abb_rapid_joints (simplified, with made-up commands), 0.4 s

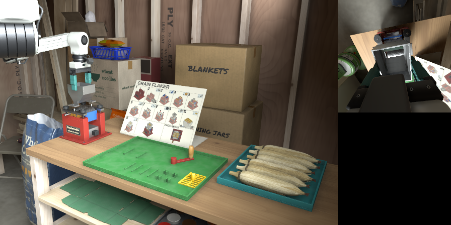R joints -65 79 76 61 -74 -97 -84, 850 319 258, 0 0 -100, 100 0 0, 79. Torso joints 553. Base. Camera -173 -808 544, 82 50 -27, 52 -85 2
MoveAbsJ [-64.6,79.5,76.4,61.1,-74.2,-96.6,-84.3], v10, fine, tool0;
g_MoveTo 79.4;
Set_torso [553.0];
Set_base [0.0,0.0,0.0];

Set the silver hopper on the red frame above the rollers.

MoveAbsJ [-64.4,79.2,76.6,60.8,-73.9,-96.2,-84.0], v10, fine, tool0;
g_MoveTo 69.9;
Set_base [-0.2,0.0,0.0];
